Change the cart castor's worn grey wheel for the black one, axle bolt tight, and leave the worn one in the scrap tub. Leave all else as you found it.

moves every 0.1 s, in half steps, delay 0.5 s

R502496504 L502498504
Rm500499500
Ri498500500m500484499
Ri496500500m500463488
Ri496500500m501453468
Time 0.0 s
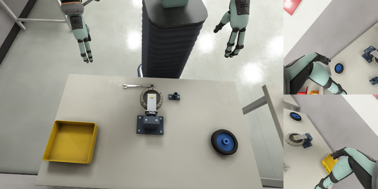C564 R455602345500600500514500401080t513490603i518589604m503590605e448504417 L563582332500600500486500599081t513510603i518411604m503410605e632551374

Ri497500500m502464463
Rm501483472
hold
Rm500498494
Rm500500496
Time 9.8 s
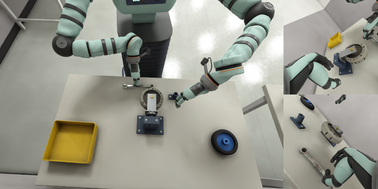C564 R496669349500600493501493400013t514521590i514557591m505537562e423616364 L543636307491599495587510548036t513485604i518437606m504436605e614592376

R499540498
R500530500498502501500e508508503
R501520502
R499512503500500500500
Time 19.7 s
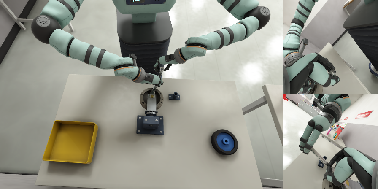C564 R519652336526596514593480468000t514529591i516541589m505537553e421590357 L527650356490600500599510497020t513479604i518448606m504445605e620601384

hold
Lt500495499m500502499
hold
Lt500495499i499505498
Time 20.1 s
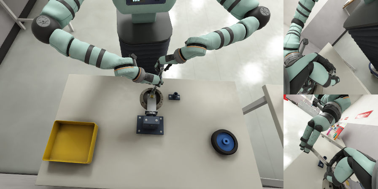C564 R520652336526596514593480468000t514529591i516541589m505537553e421590357 L527650356490600500599510497016t513480604i518451606m504450606e620601384

hold
Rt501501499i500504501m500500502
Rt500496500i498511502m500499503 Lt501494499
Rt500492500i498516502m500499507
Rt500492501i498514502m500500505 Li500505498
Ri498510501m500500505
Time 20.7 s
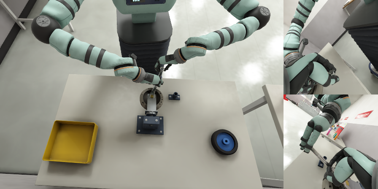C564 R520652336526596514593480468000t514529590i517541589m505537553e421590357 L527650356490600500599510497012t513477604i518454606m504451605e620601384

Rt500498500i499503500m500500504 Li499506498
L501496502
Ri500499500
hold
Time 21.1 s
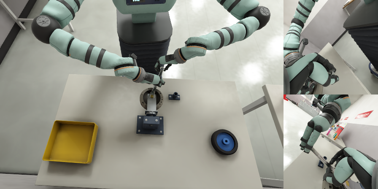C564 R520652336526596514593480468004t514526590i515550591m505536556e421590357 L527650356490600500599510497011t513476604i518453606m504451605e620602384

Lt501495499i500506498
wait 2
R501498502496504506500
R503496503492508512500e527452488
R506496504491510515500
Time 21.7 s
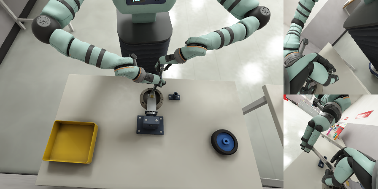C564 R520652336526596514593480468013t514521590i514558592m505536563e421590357 L527650356490600500599510497009t513475604i518454605m504452605e620601384

R506496504491510515500
hold
R501496502496502502500
hold
R499496503500500500500
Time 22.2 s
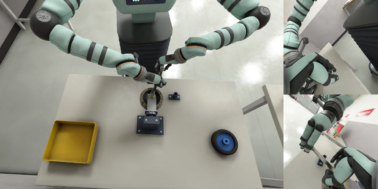C564 R520652335520597509592484465013t514521590i514558592m505536563e424585356 L527650356490600500599510497009t513474604i518454605m504452605e620601384

hold
hold
Rt500502500i500497500
R499498503t501505500i501495500
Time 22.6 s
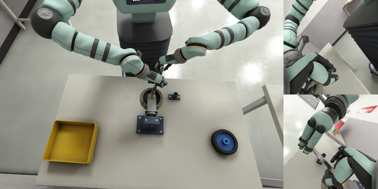C564 R521652335516599505592487462013t514521590i514558592m505536563e426583355 L528650356490600500599510497008t513474604i518454605m504452605e620601384

Ri501495500
Rt500503500i500495500
Rt500499500i501495500
Rt499497500i500495500
Ri501495500
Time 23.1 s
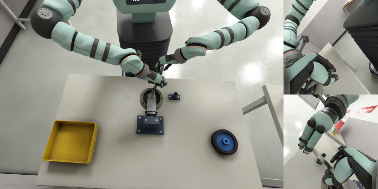C564 R520652335516599505592488462012t514522590i514557592m505536563e426583355 L527650356490600500599510497008t513474604i518454605m504452605e620601384

Rt500498500i501495500
Rt500501499i500499499
Rt500504499i500498498m500500499
Rt500505499i500497498m500500497
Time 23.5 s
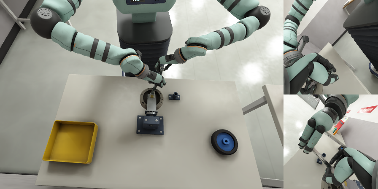C564 R520652335516599505592487462006t515525591i515550592m505536563e426583355 L527650356490600500599510497008t513474604i518455605m504452605e620601384

hold
Rt501503499i501496498m500500497
Rt501504499i501495498m500500497
Ri501494498
Rm500500497
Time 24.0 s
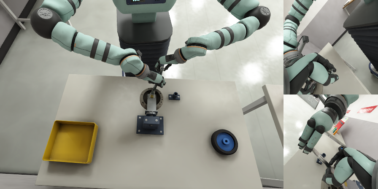C564 R520652335516599505592488462004t514525590i515547591m505536562e426583355 L528650356490600500599510497008t513474604i518454605m504452605e620601384

hold
Rm500500497 Lt500497499i499504498
Lt500499500i500502500
Lt500501500i500499500m500499500
Ri501495497m500501498 Lt500502500i500499500m500498500
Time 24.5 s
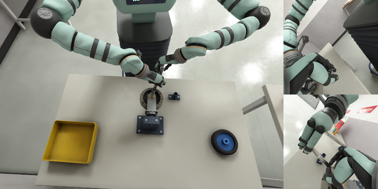C564 R520652335516599505592488462003t515526590i516547592m506536558e426583355 L527650356490600500599510497008t513474604i518454605m504452605e620601384

Lt500502500i500499499m500497500
Lt500503500i500498500m500497500
Lt500506500i500493499m500493500
Lt500511500i500483499m500488500
Li500481498m500488500
Lt500505500i500490500
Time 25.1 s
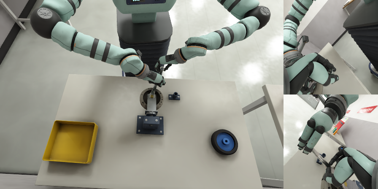C564 R520652335516599505592488462003t515526590i515547592m506537554e426583355 L528650356490600500599510497011t513475604i518452606m504451605e620601384

Lt500501500i500498500
hold
hold
hold
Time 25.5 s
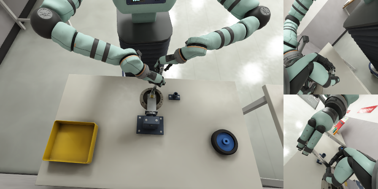C564 R520652335516599505592488462004t515526590i515547592m506537553e426583355 L528650356490600500599510497024t513481604i518445605m504444605e620601384

R497496503500496500500 L486498498
R495496504500492500500 L473498494
R493498505500490500500 L470498500
R493498505500490500500 L471496508
R492496506498488501500 L471496513500496500500
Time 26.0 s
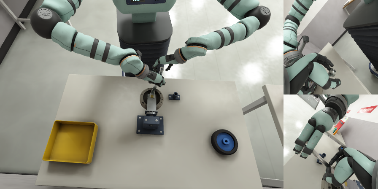C564 R520652335516599505592488462004t515526590i515547592m506537553e426583355 L528650356490600500599510497038t513486604i518435605m504436605e620601384

R491496504500484500500 L470496511500490500500
R489498505500478500500 L468498507500482500500
R483498505500474500500 L463498505500476500500t501493500
R478496505500468500500 L459496505500472500500t502491500
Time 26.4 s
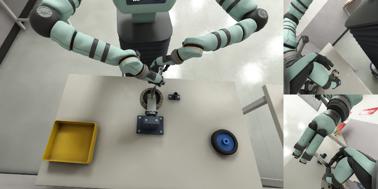C564 R520652336515599506594488467004t515526591i515547592m506537553e426581355 L523650355490600500600510497038t513486604i518435605m504436605e617602381

R476496504500466500500 L456496504498470501500t503489500
R477498503500468500500 L454496501498470501500t503488500
R478498501500468500500 L457496497500470500500t503489499
R480496500500468500500 L461496495500470500500t503490499
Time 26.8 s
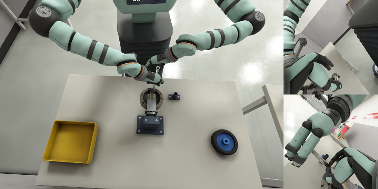C564 R518652336514599508597488479004t515526591i515547592m506537553e425582356 L518650357491600500599509505044t511492604i518435605m504436605e613603378

R482498499500470500500 L462498493498470501500
R487498499500472500500e514508496 L465496491499470503500
R489498500500476500500 L470496491498474501500t501497500
R496498500498486501500 L482496495500484500500
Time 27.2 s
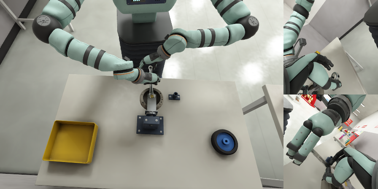C564 R514652337512599511599488503004t515526591i515547592m506537553e422591357 L509650357491600497596509526040t512488605i518435605m504436605e607606375

Lt500499500
Lt500499500
Lt500499500
R502498504 L502498504t501500500
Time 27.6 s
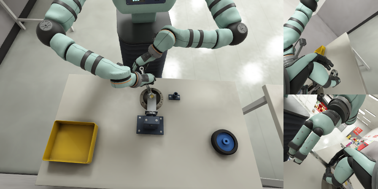C564 R509652336509599514596487526004t514526591i515547592m506537553e423594357 L501650355491600496588510547033t514482604i518435605m504436605e599611372

R501498502500498500500 L505498511498504501500t501500500
R499498503 L509492520500506500500t500501500
L506470519t499502500
R502496504 L504446518
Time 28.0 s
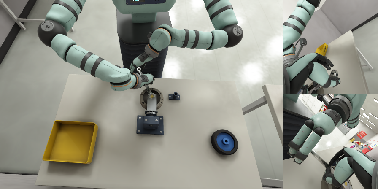C564 R508652336509599514594487532004t515525591i515547592m506537553e424595357 L498650354492600495584510553034t513483605i518435605m504436605e596612371

R502496505501504502500 L518444527500498500500t499502500
R500496509500508500500 L543456538499494498500
R497496512 L565472548500490500500
R493494514 L575484550500488500500
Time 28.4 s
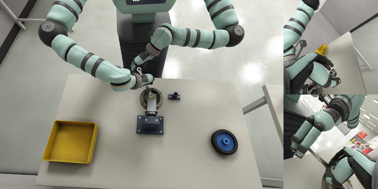C564 R508652336508599514593487534004t515525591i515547592m506537553e424595357 L500649356491600495585510551035t514483605i518435605m504436605e597612372

R493494514 L567492532500490500500
R494494511 L552496508502492499500
R495494509t499505498i501495497 L540496496502492499500e531538541
R492494508 L534494494499492498500e493648569
